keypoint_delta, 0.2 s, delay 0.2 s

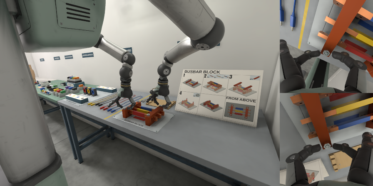R 110 323 744, -9 99 11, -66 -14 74, 28, tips 0 -23 128, 23 95 135, 0 23 131, -23 95 136. L -120 324 743, -14 99 5, 95 15 -28, 28, tips 0 24 129, 23 -101 131, 0 -22 130, -23 -102 130. Base. Camera 387, -2 29 96, 100 7 0

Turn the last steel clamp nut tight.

R504500513501500512478502437t500499500i500507495m500499500r500507494 L497500514495500509514502433t500500500i500499499m500500500r500498498 B500500500
